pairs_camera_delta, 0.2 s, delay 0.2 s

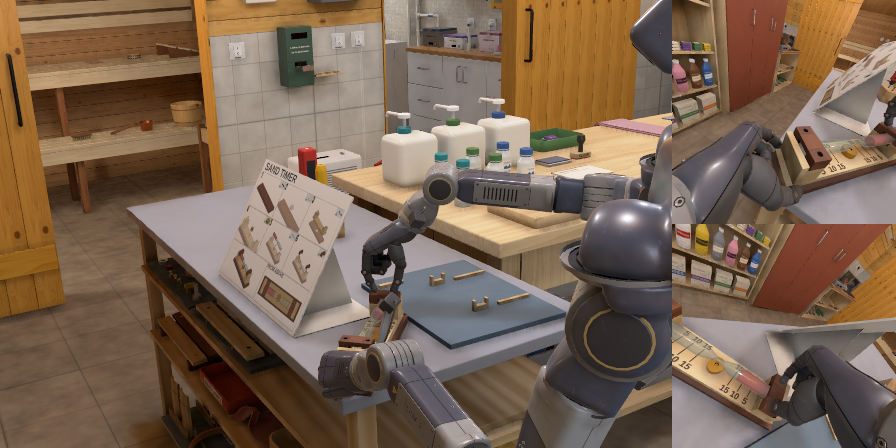R 94 122 1558, 5 95 31, -96 -4 28, 13, tips 14 27 125, 15 66 126, 6 43 75, -10 40 66, -22 39 60. L 31 260 1368, 25 38 89, 96 5 -29, 35, tips 16 -13 124, 16 -80 125, 6 -45 63, -11 -43 56, -22 -42 51. Base. Camera 1494, -5 -95 -31

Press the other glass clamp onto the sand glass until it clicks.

R: position x=+0 y=-9 z=-2 rotation rx=-0.3 ry=-0.1 rz=+0.2 grip=+3 thumb thumb_x=+2 thumb_y=-1 thumb_z=+0 index index_x=+0 index_y=+2 index_z=+0 middle middle_x=-1 middle_y=+0 middle_z=+0 ring ring_x=-1 ring_y=+0 ring_z=+0 little little_x=+0 little_y=+0 little_z=+0 | L: position x=-1 y=+1 z=+1 rotation rx=-0.2 ry=+0.0 rz=-0.2 grip=-15 thumb thumb_x=+0 thumb_y=-20 thumb_z=-3 index index_x=+1 index_y=+21 index_z=-4 middle middle_x=+0 middle_y=+0 middle_z=+0 ring ring_x=+0 ring_y=+0 ring_z=+0 little little_x=+0 little_y=+0 little_z=+0 | base forward=+0 left=+0 turn_left=+0.0
